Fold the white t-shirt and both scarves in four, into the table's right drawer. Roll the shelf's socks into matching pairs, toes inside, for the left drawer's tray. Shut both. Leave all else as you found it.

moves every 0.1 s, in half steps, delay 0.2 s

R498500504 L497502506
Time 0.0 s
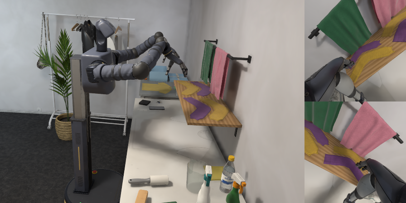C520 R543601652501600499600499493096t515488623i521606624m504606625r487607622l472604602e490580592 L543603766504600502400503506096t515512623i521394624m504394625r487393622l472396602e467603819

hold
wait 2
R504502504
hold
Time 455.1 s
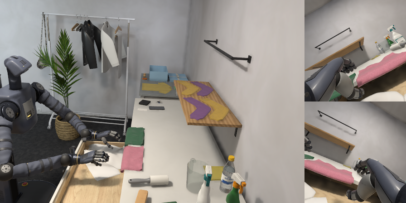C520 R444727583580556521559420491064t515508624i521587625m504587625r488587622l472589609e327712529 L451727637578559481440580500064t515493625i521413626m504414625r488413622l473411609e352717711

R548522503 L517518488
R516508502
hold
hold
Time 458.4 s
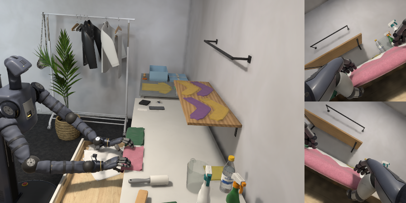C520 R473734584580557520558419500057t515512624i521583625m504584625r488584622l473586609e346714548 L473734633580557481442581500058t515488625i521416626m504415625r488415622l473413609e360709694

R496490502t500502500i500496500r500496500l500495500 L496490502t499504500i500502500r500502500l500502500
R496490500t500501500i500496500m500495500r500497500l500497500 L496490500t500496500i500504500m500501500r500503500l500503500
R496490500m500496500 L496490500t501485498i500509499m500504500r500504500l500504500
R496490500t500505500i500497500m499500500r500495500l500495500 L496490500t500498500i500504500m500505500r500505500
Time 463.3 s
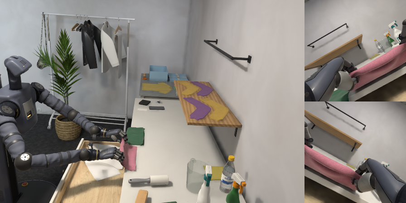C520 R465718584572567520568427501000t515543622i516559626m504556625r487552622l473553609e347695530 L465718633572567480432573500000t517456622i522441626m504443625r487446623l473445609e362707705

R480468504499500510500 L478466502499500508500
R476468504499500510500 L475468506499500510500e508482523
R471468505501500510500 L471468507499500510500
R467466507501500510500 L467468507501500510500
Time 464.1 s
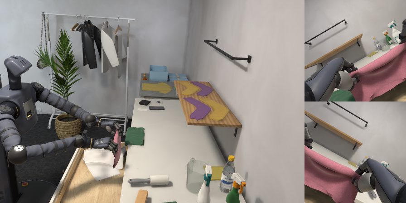C520 R453705586562576520578437500000t515543622i516559626m504556625r487552622l473553609e345679521 L453705636562576481422563500000t518456622i524441626m504443625r488447622l473446609e364701714

R455466512499498510500 L455466512501500510500
R463474508501500508500m501492496 L465474511501500508500e502486518
R481488506 L483488504e503490510
hold
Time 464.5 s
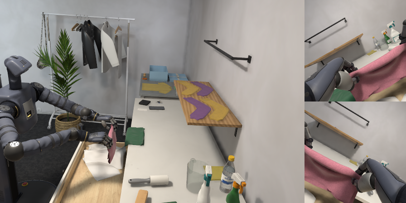C520 R444698589556580520582443501000t515543622i516559626m504556625r487552622l473553609e343673518 L444698638556581481418557500000t518456622i524441626m504443625r488447622l473446609e364699718

hold
hold
hold
L498498500
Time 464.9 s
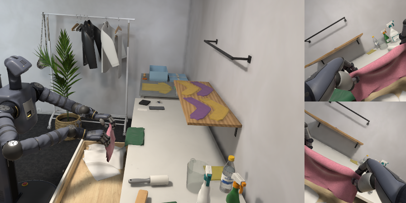C520 R443697589555581520583444500000t515543622i516559626m504556624r487552622l473553609e343673518 L443698638555581481417556500000t518456622i524441626m504443625r488447622l473446609e364699718

R500498500 L498498500
hold
R500498500
hold
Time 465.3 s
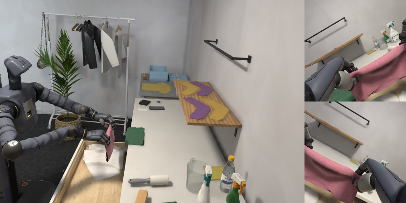C520 R443697589555581520583444500000t515543622i516559626m504556624r487552622l473553609e343673518 L443697638555581481417556500000t518456622i524441626m504443625r488447622l473446609e364699718

hold
hold
hold
hold
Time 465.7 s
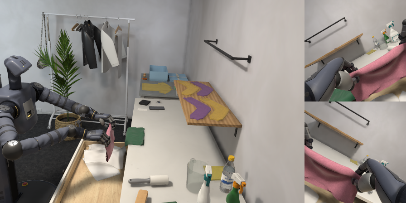C520 R443697589555581520583444500000t515543622i516559626m504556624r487552622l473553609e343673518 L443697638555581481417556500000t518456622i524441626m504443625r488447622l473446609e364699718

hold
hold
hold
hold
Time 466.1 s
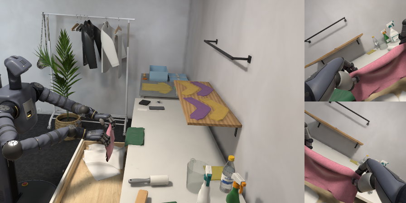C520 R443697589555581520583444500000t515543622i516559626m504556624r487552622l473553609e343673518 L443697638555581481417556500000t518456622i524441626m504443625r488447622l473446609e364699718

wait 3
B500500498
B501500490
B502500476
L500500496 B503500461
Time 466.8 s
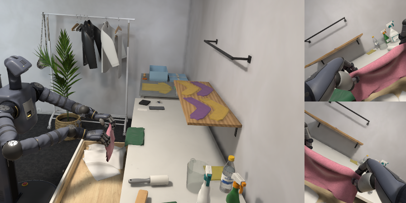C520 R442697588555581519583444499000t515543622i516559626m504556624r487552622l473553609e342673518 L443697637555581480417556501000t518456622i524441626m504443625r488447622l473446609e365699717

R498500496 B503500448
R499500494 L498498496 B504500438
L498498498 B505500431
L498498498 B505500427
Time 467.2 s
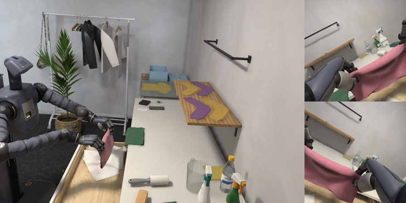C520 R434697564558581511582444487000t515543622i516559626m504556624r487552622l473553609e324673509 L442697613552581472418556513000t518456622i524441626m504443625r488447622l473446609e376699704

B505500427
R491498505 B505500429
L483492510498500498500 B505500437
B503500447
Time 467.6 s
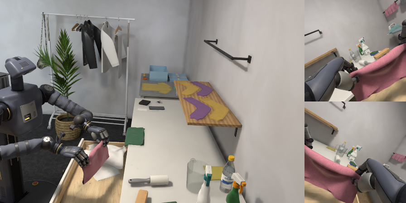C520 R419699531558581499578445470000t515543622i516559626m504556624r487552622l473553609e296672502 L437699577544582463422555530000t518456622i524441626m504443625r488447622l473446609e390699681

L491496505 B502500459
R504504504 B502500474
L505504509 B502500489
R507500511 B509500498
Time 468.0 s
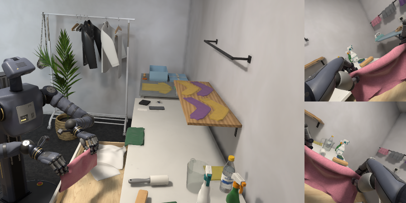C520 R402697514558581491572444460000t515543622i516559626m504556624r487552622l473553609e279672500 L425697557539581457428556540000t518456622i524441626m504443625r488447622l473446609e395699667

B523500501
B538500501
B546500500
B544500500
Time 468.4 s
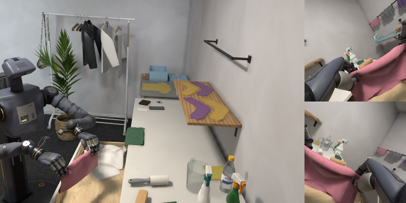C520 R409696510559580491572443460000t515543622i516559626m504556624r487552622l473553609e288673496 L432696553540581456428557540000t518456622i524441626m504443625r488447622l473446609e403699663

B533500500
B516500501
hold
L481492488
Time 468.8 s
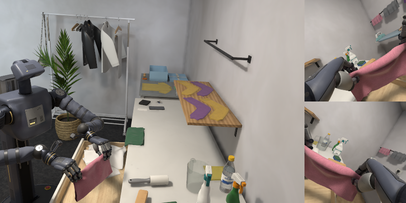C520 R425697506557581491573444461000t515543622i516559626m504556624r487552622l473553609e302673490 L449698549538581456427556539000t518456622i524441626m504443625r488447622l473446609e416699655

hold
hold
hold
hold
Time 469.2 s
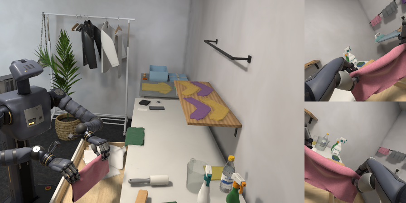C520 R422697504558581491572443460000t515543622i516559626m504556624r487552622l473553609e300673490 L446697547539581456428556540000t518456622i524441626m504443625r488447622l473446609e416699655

hold
hold
hold
hold
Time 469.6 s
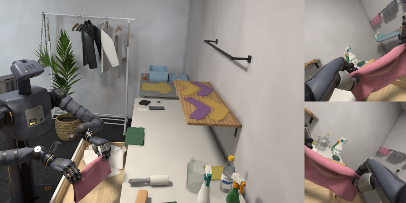C520 R422697504558581491572444460000t515543622i516559626m504556624r487552622l473553609e301673490 L446697547539581456428556540000t518456622i524441626m504443625r488447622l473446609e415699655

hold
hold
hold
R519504508500494500500 L507504515500494500500
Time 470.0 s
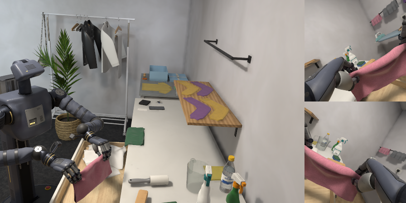C520 R423697504558581491572444460000t515543622i516559626m504556624r487552622l473553609e301673490 L446697547539581456428556540000t518456622i524441626m504443625r488447622l473446609e415699655

R537506516500486500500 L512506525500486500500
R544508520500484500500 L513510529500484500500
R544510520500484500500 L513512529500484500500
R542512518500484500500 L513512529500484500500
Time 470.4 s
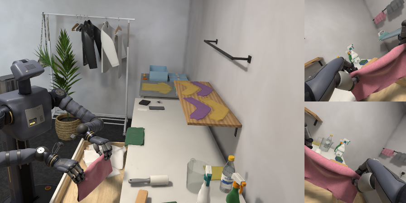C520 R429698507559581496575444466000t515543622i516559626m504556624r487552622l473553609e306673491 L448698552542581459425556534000t518456622i524441626m504443625r488447622l473446609e415700656

R541512516500484500500 L513510527500484500500
R539512516500484500500 L514514523500484500500
R539514516500484500500 L514516523500484500500
R537516516500484500500 L514516521500484500500
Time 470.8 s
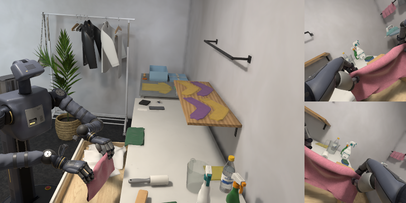C520 R438701511558581503579444475000t515543622i516559626m504556624r487552622l473553609e313673492 L451701557547581465421556525000t518456622i524441626m504443625r488447622l473446609e414703658

R537516514500486500500 L514516519500484500500e498502502
R535516513500486498500 L512518517500484500500
R535518513500484498500 L514516517500484500500
R535520513500488500500 L514520517500488500500
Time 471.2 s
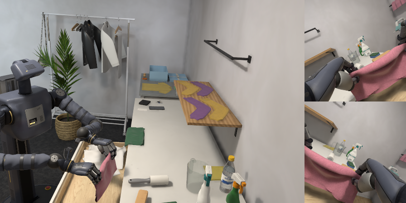C520 R446705514558581509581444484000t515543622i516559626m504556624r487552622l473553609e321672495 L455705562551581470419557515000t518456622i524441626m504443625r488447622l473446609e413704658

R537518514498492500500 L519520516500492500500
R537524516498492500500 L519524516500492500500
R537524514500492500500 L521526516500492500500
R537526512500492500500 L521528514500492500500
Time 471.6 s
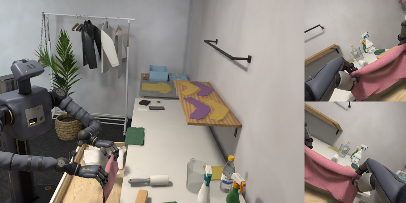C520 R454709517557581514582444491000t515543622i516559626m504556624r487552622l473553609e329670498 L458709565553581474418556509000t518456622i524441626m504443625r488447622l473446609e412706659

R535528513500492500500 L521528512500492500500
R531528511500494500500 L517528512500492500500
R527530509500494500500 L513528509500492500500
R520528506500492500500 L511528507500492500500e498504498
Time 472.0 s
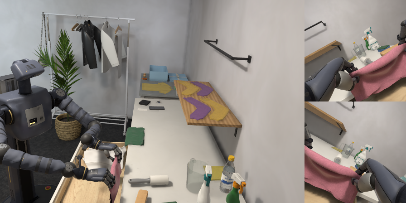C520 R462716520556581517583444496000t515543622i516559626m504556624r487552622l473553609e339668504 L463716568554581477418556504000t518456622i524441626m504443625r488447622l473446609e410708660

R514526505500492500500 L508526505500494500500
R506524503 L504524502500496500500
R500524502 L498524500
R498524498500500500500 L498524500
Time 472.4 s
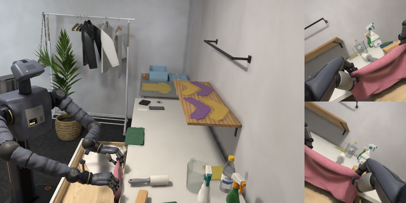C520 R465721521555581520583444500000t516543622i516559626m504556624r487552622l473553609e345668509 L465721569555581480417556500000t518456622i524441626m504443625r488447622l473446609e410709659

R498522500 L498522500
R498522502 L496522500
R496522502 L494520501
R490520501 L490520501
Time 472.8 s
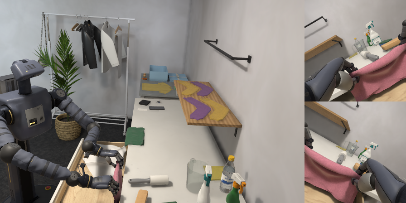C520 R464726521555581520583444500000t516543622i516559626m504556624r487552622l473553609e345672509 L464726569555581480417556500000t518456622i524441626m504443625r488447622l473446609e408711660

R484518500 L486520501
R478516498 L480520500
R474518497 L474518499
R472518499 L470516499
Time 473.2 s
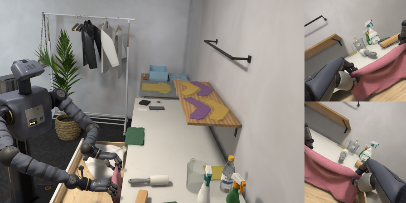C520 R461731521555581520583444500000t516543622i516559626m504556624r487552622l473553609e342676508 L461731569555581480417556500000t518456622i524441626m504443625r488447622l473446609e406713660

R468518501 L468518499e492508499
R466518501 L468518501
R468518501 L468518501
R470518499 L470518499
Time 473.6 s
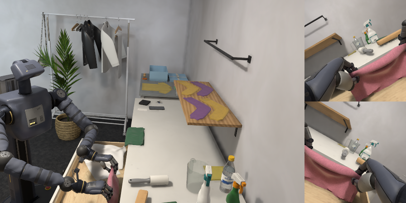C520 R455735521555581520583444500000t516543622i516559626m504556624r487552622l473553609e334682504 L455735569555581480417556500000t518456622i524441626m504443625r488447622l473446609e404716660

R472520499 L472518499
R474522501 L474520499
R474520499 L474522499500500502500
R474520499500500502500 L474522499
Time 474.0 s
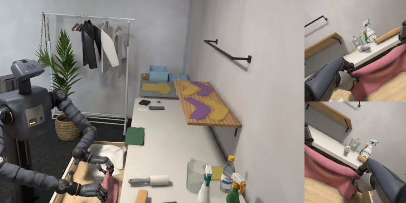C520 R448739521555581520583444500000t516543622i516559626m504556624r487552622l473553609e328687502 L448739569555581480417556500000t518456622i524441626m504443625r488447622l473446609e401719660

R474522499 L474522499
R476522500 L476522502
R476520500 L476520502500500502500
R476518500500500502500 L476518500e494506497
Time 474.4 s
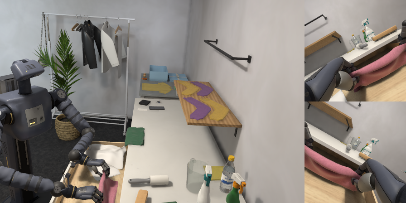C520 R443744521555582520583444500000t516543622i516559626m504556624r487552622l473553609e323691502 L443744569555581480417556500000t518456622i524441626m504443625r488447622l473446609e398721660

R478518502 L476516500
R480514500 L480514500500500502500
R480516500500500502500 L480516500
R480512500 L482512498500500502500
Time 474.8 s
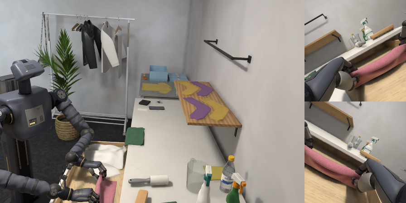C520 R438748520554582519584445500000t516543622i516559626m504556624r487552622l473553609e318694501 L438748569553582480416555500000t518456622i524441626m504443625r488447622l473446609e396723660

R482512502502498502500 L482512500
R482512500502500504500 L482512500502500502500
R484510500 L482510500
R484508500500500502500 L484508500500498502500
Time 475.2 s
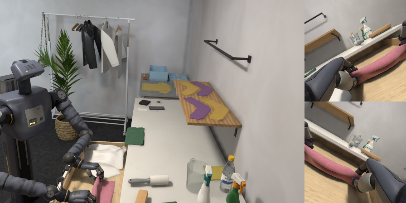C520 R434750521552583520585447500000t516543622i516559626m504556624r487552622l473553609e316695500 L434750569552583480416553500000t518456622i524441626m504443625r488447622l473446609e394725660

R486508501 L486508501
R492506499 L492506499500500502500
hold
hold
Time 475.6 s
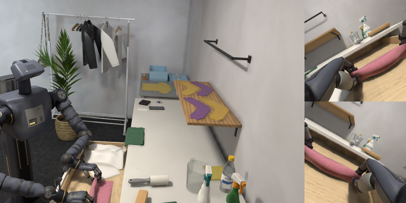C520 R431752521551583520585448500000t516543622i516559626m504556624r487552622l473553609e313696500 L431752569552583480415552499000t518456622i524441626m504443625r488447622l473446609e393726660

hold
hold
hold
R500500500
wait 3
Rt503525488i504478491m500493497r500499500 Lt501476488i496518492m500508496
R498500500t502513495i504485494m500496498r500502500l499503500 Lt499488495i497512496m500505498r500499500l500498500
Rt500496501i504496498m500502500r500507500l500505500 L498500502t498504501i498502499m500499500r500494500l499493500
R498500500t500491502i504501499m500504501r500508499l500505500 Lt498510503i500499500m500497501r500493500l500493500
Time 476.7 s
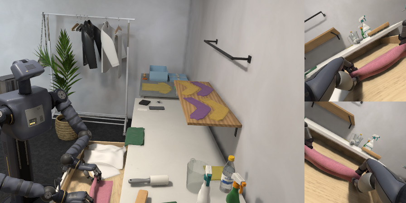C520 R431752520551583520585448500000t515543622i516559626m504556625r487552622l473553609e313696500 L431752569551584480415552500000t517456622i521441626m504443625r488447622l473446609e393726660

R498500500t498487502i503505499m500507500r500510499l500507500 L498500502t498514502i500496499m500494500r500491499l500493500
R496500500t498488501i502507500r500506500l500507500 Lt499512502i500494500m500494500l500494500
Rt499491500i501507500m500506500r500506500l500509500 L496500500t500508500i500494500m500494500r500494500l500493500
R496498502t500496500l500507500
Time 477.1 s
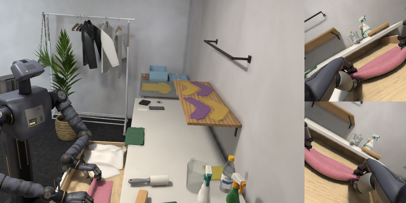C520 R431752520551583520585448500013t515533624i521561625m504561625r487562621l473560609e313696500 L431752569551584480415552500013t515467624i521439625m504439625r488439622l473438609e392726660

R496498502500500502500t501497500i500505500m500505500r500505500l500507500 L494498499t500504500i500495500m500495500r500495500l500494500
R496500500m500503500 L494498501500500502500
R494500499500500502500t500495500i500505500m500505500r500505500l500505500 L494498501t500505500i500495500m500495500r500495500l500495500
R492498499500500502500t500496500 L494498501500500502500r500496500l500496500
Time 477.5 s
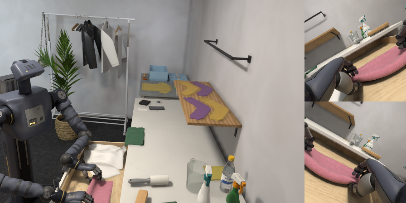C520 R430752520551584520586448500026t515527624i521567625m504567625r487567621l473569609e312695499 L430752569551584480415552500025t515473624i521433625m504433625r488433622l473431609e392726660

R492496499500500504500t500494500i500505500m500505500r500505500l500505500 L492498501500500504500t500506500i500495500m500495500r500495500l500495500
R490496501 L490498499t500504500r500496500l500496500
R490496501500500502500t500495500i500505500m500505500r500506500l500506500 L492496499500500504500t500506500i500494500m500494500r500495500l500495500
R492498499500500504500m500504500 L492496499i500496500m500496500r500496500l500496500
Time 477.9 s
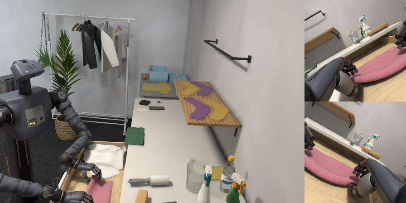C520 R428752520549585520587450500036t515521624i521572625m504572625r487573621l473574609e311694498 L428752570549585480413550500036t515479624i521428625m504428625r488427621l473425609e391726660

R496494502500500504500t500495500i500505500m500505500r500505500l500505500 L494494501500500504500t500505500i500495500m500495500r500495500l500495500
R498492502499500506500 L498494502500500504500
R500488502501500506500t500496500i500503500m500503500r500503500l500503500 L502488500499500506500t500503500i500497500m500497500r500497500l500497500e510492499
R502478500501500508500t500498500 L502478500501500508500
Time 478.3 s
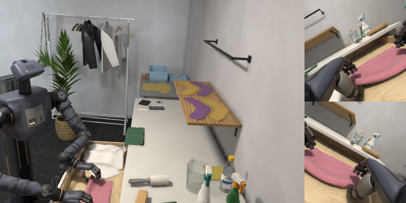C520 R427751520547586520588452500046t515516624i521577625m504578625r487578621l473580609e310691497 L426751569547586480412548500047t515484624i521422625m504422625r488422621l473420609e391727660

R504472500499500510500t500498500i500502500m500502500r500502500l500502500 L502472500501500510500t501502500i500498500m500498500r500498500l500498500
R504468500499500510500 L504470500499500510500
R506472503501498512500 L506470501499500512500r500498500
R510474503501498514500t500499500m500501500 L510472501501500514500t500501500i500499500m500499500r500499500
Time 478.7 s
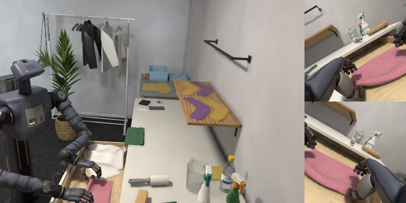C520 R427746520541589520591458500052t515514624i521580625m504580625r487581621l473583609e314682495 L427746569541589480409542500052t515487624i521420625m504420625r487419621l473417609e394725659

R520476502500500518500 L518474500500500516500
R528478505500500520500 L530478501500500518500
R534480503498500518500 L534482501498500518500
R530486499499500514500e591400557 L532486501499500514500
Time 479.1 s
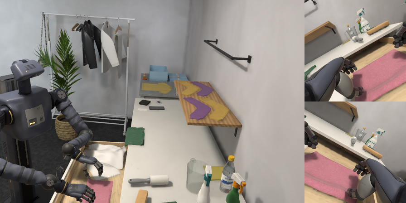C520 R430741521531593521595468500053t515513624i521581625m504581625r487581621l473583609e326663496 L429740569531593480405532500054t515487624i521419625m504419625r487418621l473416609e396723658

R529486495497500512500e569428555 L528488501499500512500
R524488496497500512500e548460543 L526488501501500510500
R514494499499502508500 L516492500501500506500
hold
